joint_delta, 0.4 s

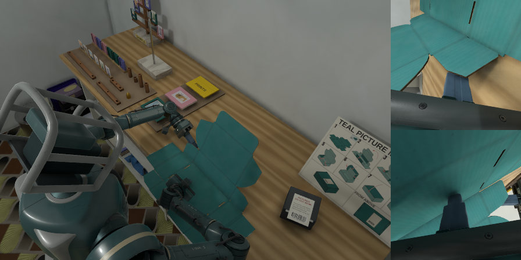R joints 63 22 -105 112 4 -66 115, 438 40 868, 70 36 -61, -15 92 37, 0. L joints 51 30 -46 51 112 -76 -4, 572 158 891, 3 -86 -50, 5 50 -86, 0. Torso joints 430. Base. Camera 10 -520 1941, 44 53 -73, 77 -64 0

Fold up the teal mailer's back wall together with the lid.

R498499495489519509494540 L501499500498499502498500 T499 B500500500
